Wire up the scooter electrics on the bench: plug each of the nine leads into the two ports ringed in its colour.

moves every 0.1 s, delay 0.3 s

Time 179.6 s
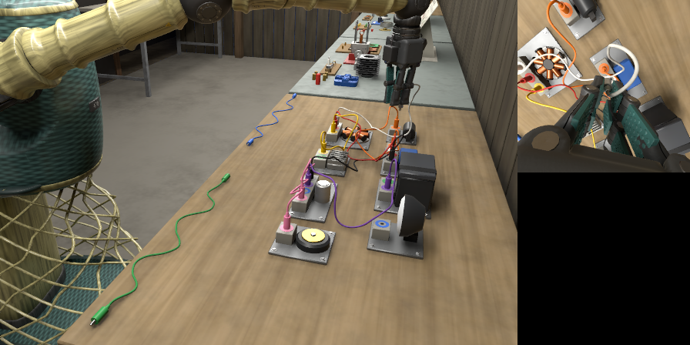C527 R587585528500600500540500408012e471521491

R506525517
R503521509
R500512501500502499500
R497504493500504499500
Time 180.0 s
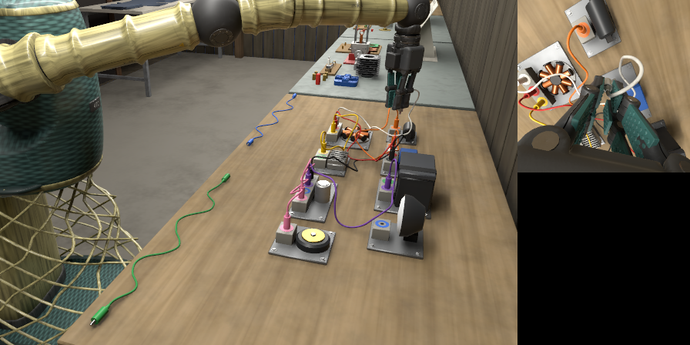C527 R591593540499600500549500413012e475536506

R494493485500506500500
R492488480501508500500
R490488475501510500500
R488491472500511500500e493474466
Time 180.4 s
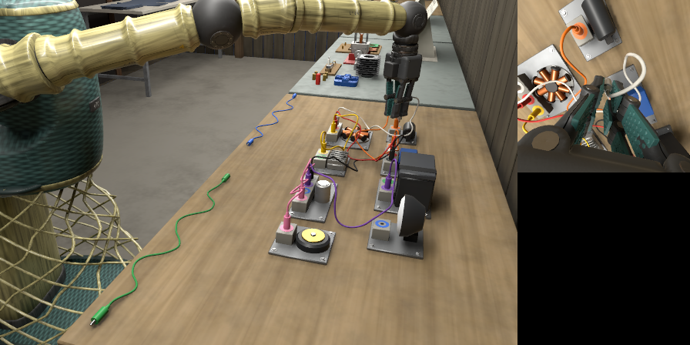C527 R590597538500600499544499410012e475534504

R488499473500512501500e492480469
R490507476500511501500e493486474
R492514480500509500500e495490480
R493518484500507500500e497495484
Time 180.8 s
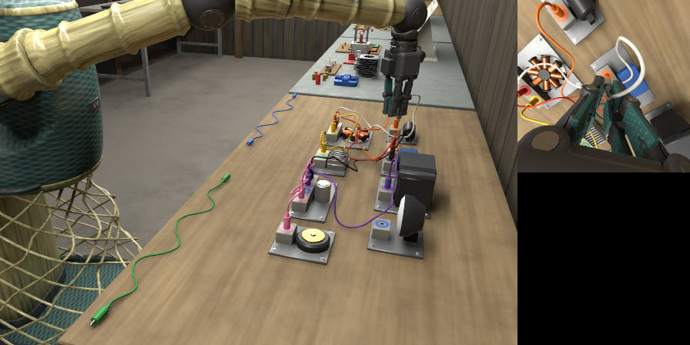C527 R586593528501600500531500405012e473525493

R495517489500505500500
R498513494500503500500
R499508498
R499505500
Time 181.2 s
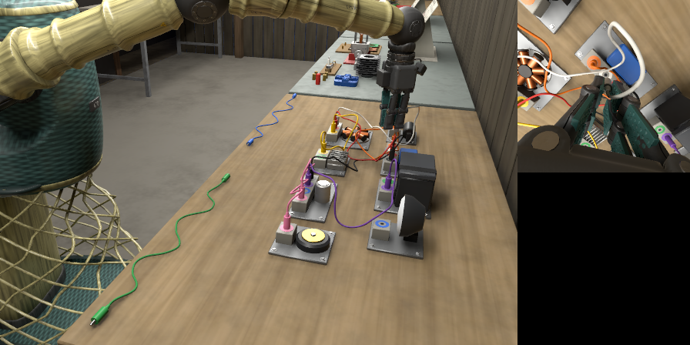C527 R583600520500600500518500402012e470520483

hold
hold
hold
R499504501
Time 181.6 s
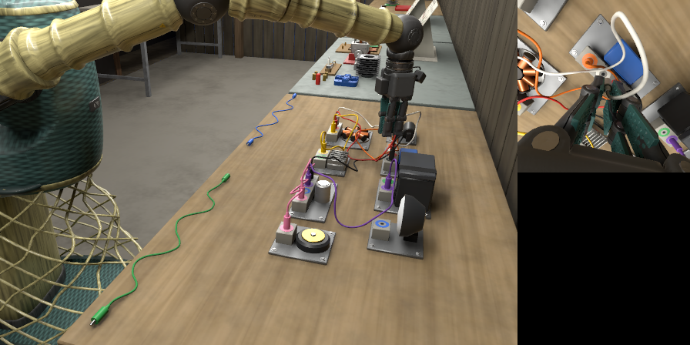C527 R583603519500600500517500401012e470520482

R499508501
R498510502
R498509503
R499507503
R500506502
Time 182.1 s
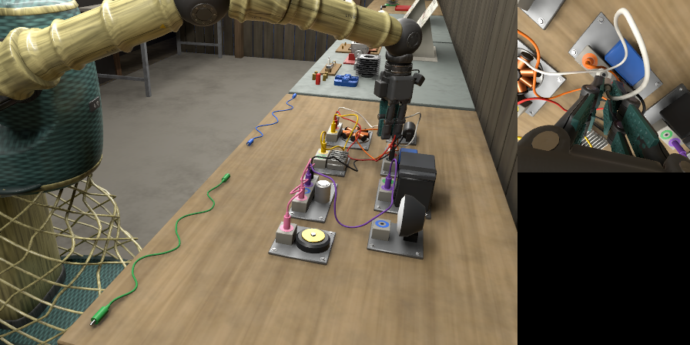C527 R582606519500600500517500401012e471521482

R501504501
R502502501
R502501501
R502501501
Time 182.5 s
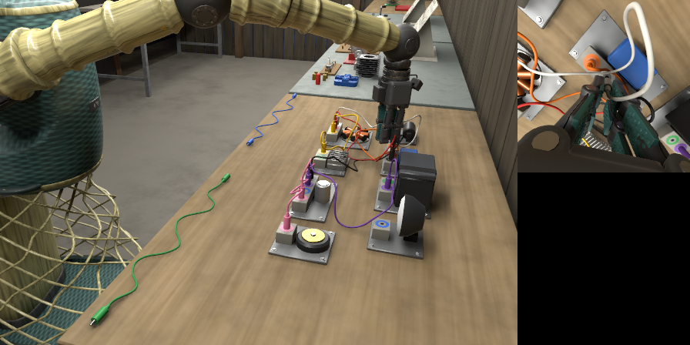C527 R582608520500600500517500401012e471522482

R501502501
R500503501
hold
R500503500
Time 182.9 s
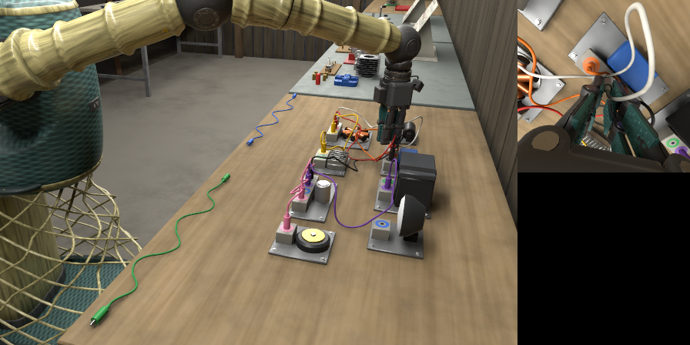C527 R583609520500600500517500401012e472523483

R499503500
R499504500
R500504499
hold
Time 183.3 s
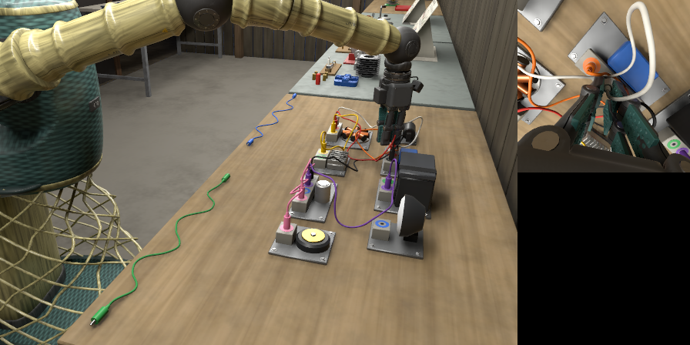C527 R583610520501600500517500401012e472523483

hold
R500504500
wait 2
R501508500
R501513500
R501516501
R500518500
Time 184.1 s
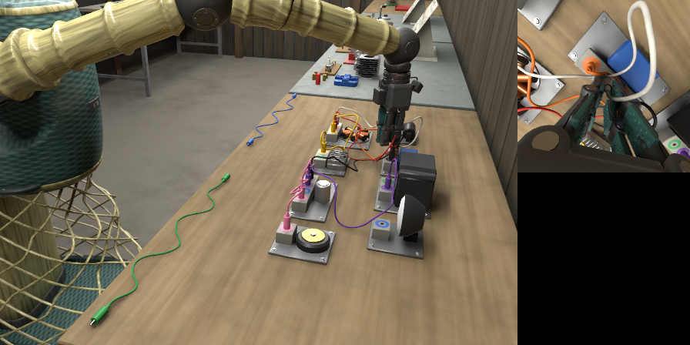C527 R583610520501600500517500401012e472524483

R500518500
R500513500
R500507501
R500501501
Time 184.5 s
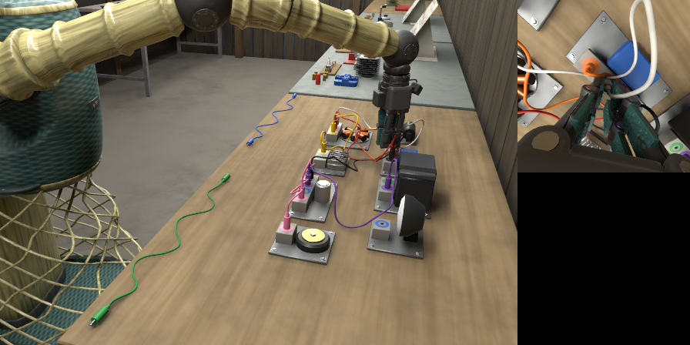C527 R583612520502600500517500401012e472524483

R500498501
R500496500
R500495500
hold
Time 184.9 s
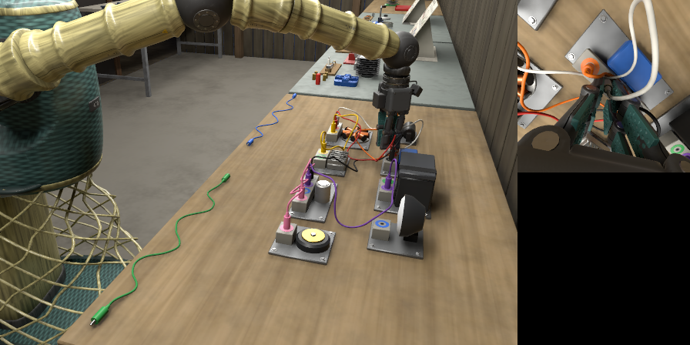C527 R583612520501600500517500401012e472524483

hold
R499499500
hold
hold
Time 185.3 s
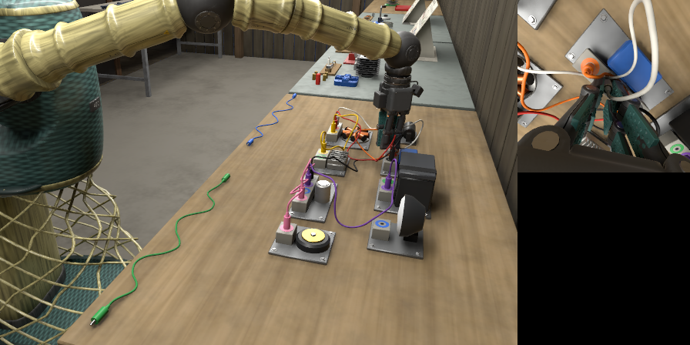C527 R583612520500600500517500401012e472525483

hold
R500500500
hold
hold
hold
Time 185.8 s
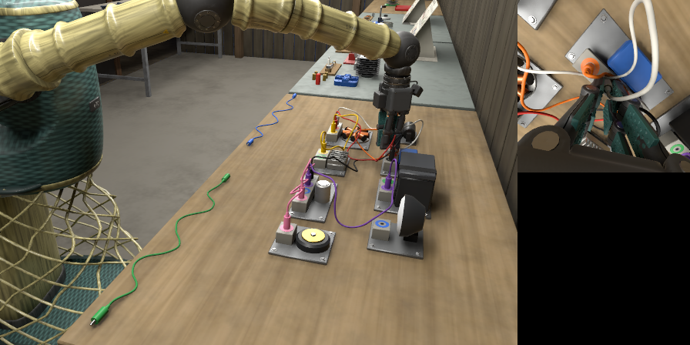C527 R583612520500600500517500401012e472524483

R500500500500500500510
R500500500500500500506
hold
hold
R499499500
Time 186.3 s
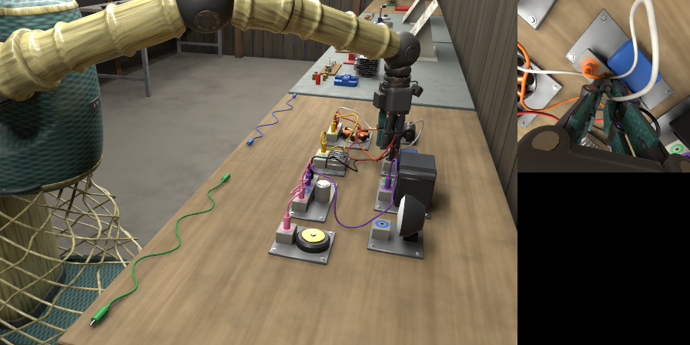C527 R583612520500600500517500401020e472524483

R499493501
R500486501
R500480501
R499477500
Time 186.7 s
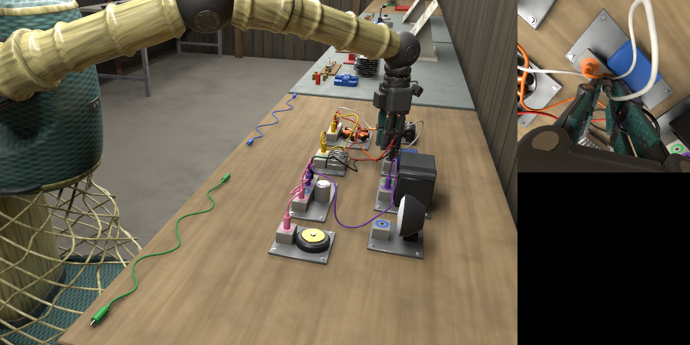C527 R583612520500600500517500401018e472524483

R495474501
R490471503500501501512
R482463503502505502500
R473457501505510504500e482467481
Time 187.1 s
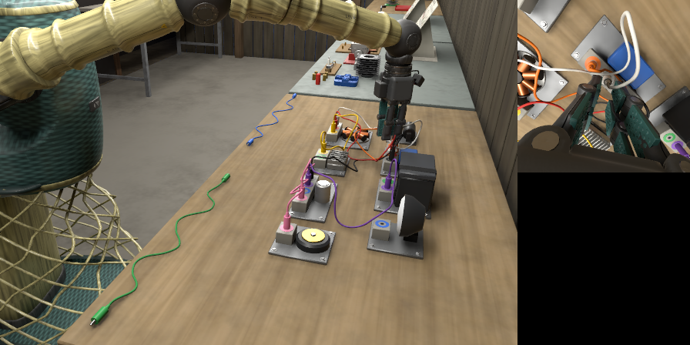C527 R583604520500600500517500401018e471520484

R460459494508517507500e476463467
R450469488511524510500e471463456
R445483484513528512500e468468447
R443494481514529513500e465475441
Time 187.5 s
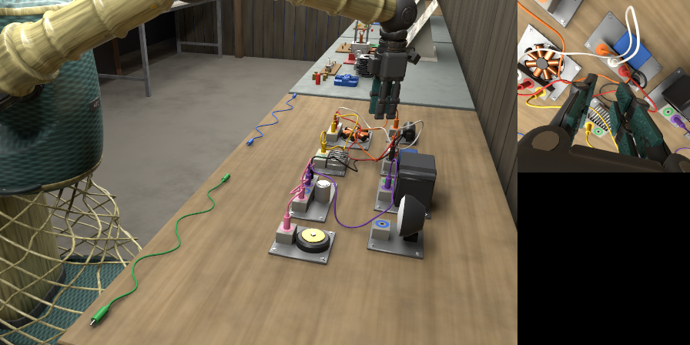C527 R575589522498600504509504400030e465508479

R444501480515530513500e464482440
R446502480515531513500e462486440
R447502481515530513500e460490442
R448503481515530513500e457493443
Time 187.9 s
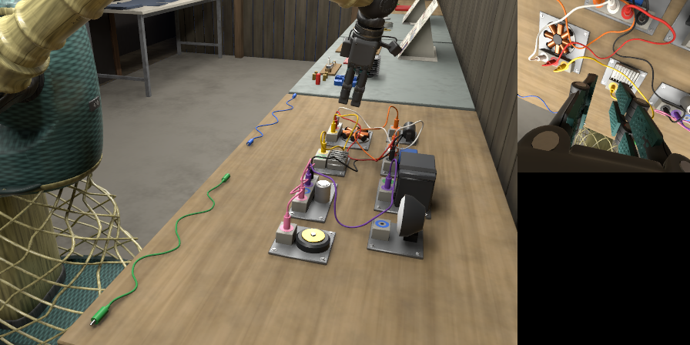C527 R549580514488595527463521409030e447492451

R448504481515530513500e454496444
R448504481514530513500e450498445
R446506481514530513500
R445510482515530513500
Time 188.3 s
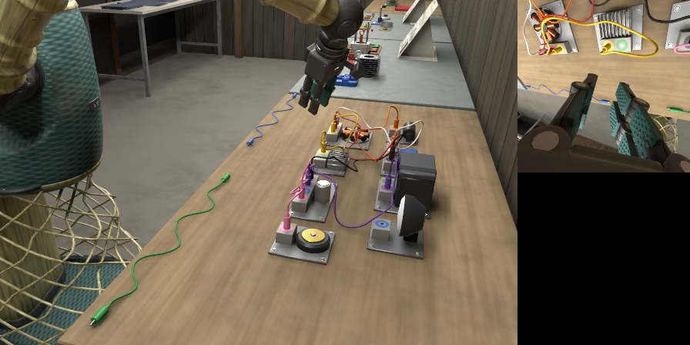C527 R529581507489586550428528436030e433488433

R445518482515530513500
R448526483514528512500
R455533486512524510500
R461537488509521509500
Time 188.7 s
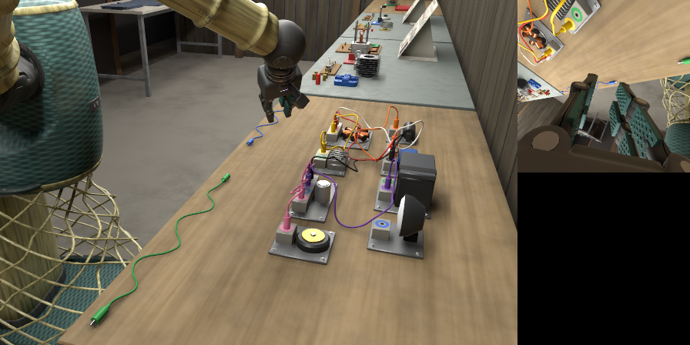C527 R506584499502572570404521481030e410488409

R469534491507516507500
R477528494505510505500
R486520496e492517487
R492512498500501501500
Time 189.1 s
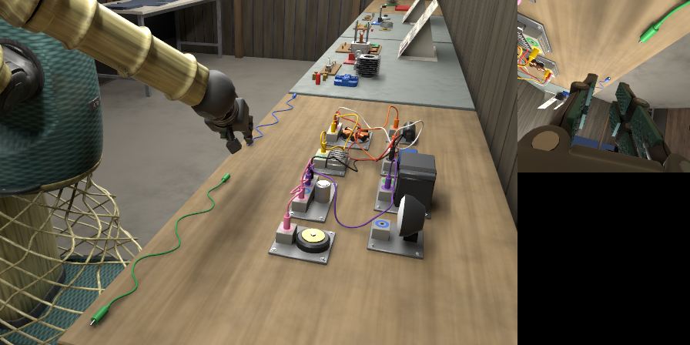C527 R484600492522559578403504525030e388501388

hold
hold
hold
R500502500500500500492
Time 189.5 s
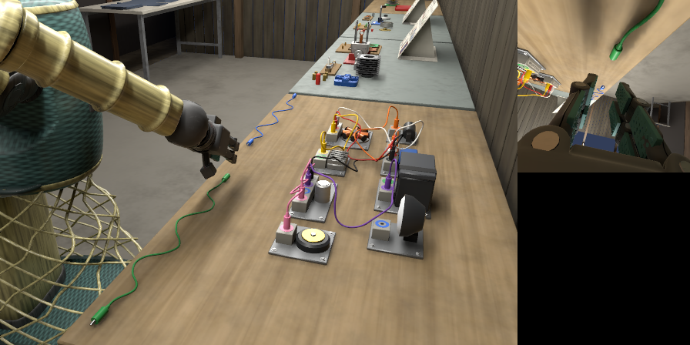C527 R479607490526557578405500531030e386506384

R500510499500501500500
R500518499500502500500
R501522500500502500500
R500521501
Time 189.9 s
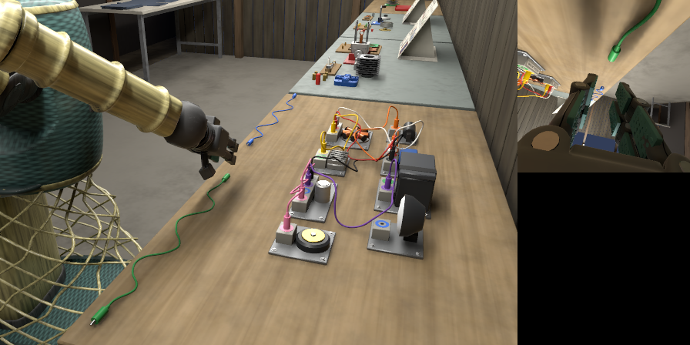C527 R479608490526557578405500531022e386507384

R500516501
R500510500
R500505500
R500503500500500500478
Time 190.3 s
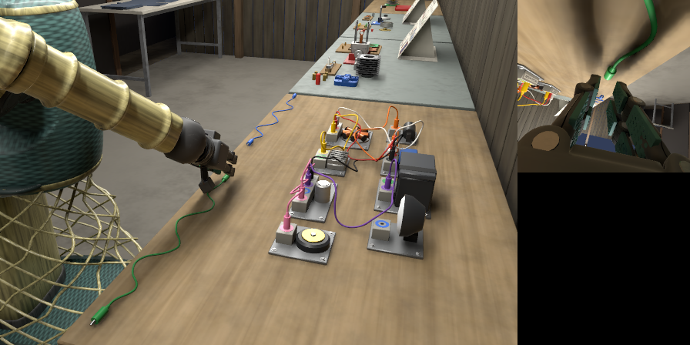C527 R479617490527557577406500533022e390513382

hold
hold
hold
R500499500
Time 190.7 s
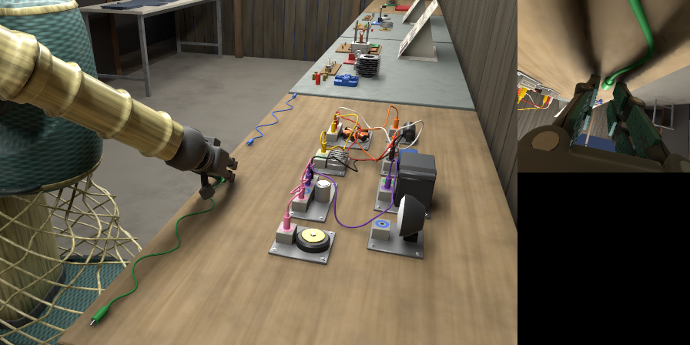C527 R479619490527557577406500533022e390514382

R501490502498499499500
R502478505496497498500
R504466509489492495500e502453527
R508458512483487492500e506436543
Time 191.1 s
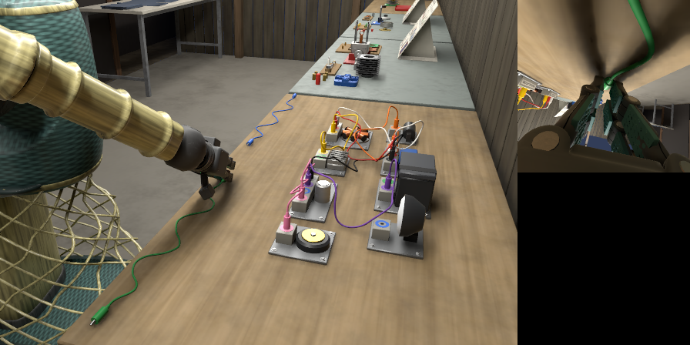C527 R479618490527558577406501533012e390513382

R514458513478483490500e510433552
R519463514476481489500e512441555
R524471513476481489500e516447561
R528477512476481489500e519452566
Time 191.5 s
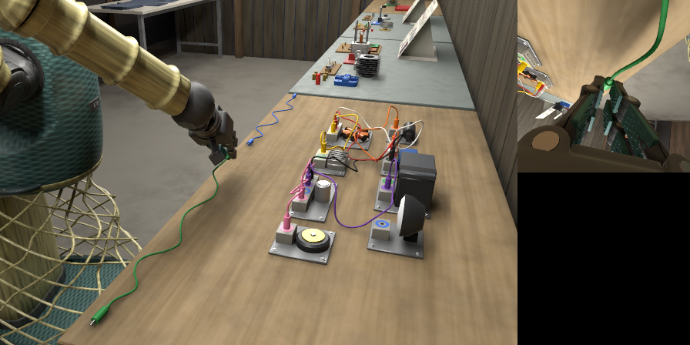C527 R482603494523569569403514518012e391495393

R530483513476481488500
R530489511476481488500
R530494510476481488500
R531497510476481488500
